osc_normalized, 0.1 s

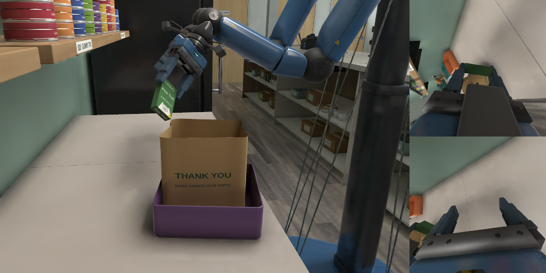R 675 1 233, 66 24 -71, -4 -93 -36, 94. L 652 235 224, 54 46 -71, -61 -37 -70, 56. Camera 671 1086 374, -12 -94 -32, -99 13 0

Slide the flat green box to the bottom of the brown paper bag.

[0.000, 0.000, 0.000, 0.000, 0.000, 0.000, -1.00, -0.026, 0.084, 0.080, -0.117, -0.066, 0.201, -0.08]
